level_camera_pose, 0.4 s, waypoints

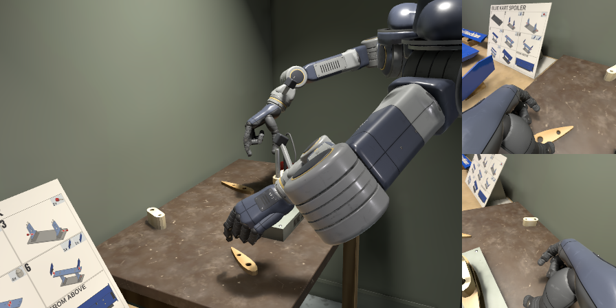R 66 360 1157, 3 92 -40, -100 0 -6, 37, tips 15 11 124, 15 82 125, 7 43 74, -10 40 66, -21 38 59. L 4 426 803, -22 86 45, 90 0 43, 37, tips 15 -11 124, 15 -82 125, 7 -43 74, -10 -40 66, -21 -39 60. Base. Camera 509, -2 30 95, 100 6 0
R516590539503592460400500494037t500500500i500500500m500500500r500500500l500500500 L501607451478586545590500543037t500500500i500500500m500500500r500500500l500500500 B500500500

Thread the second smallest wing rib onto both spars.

R504600554518592465412500453037 L501607451478586545590500544037
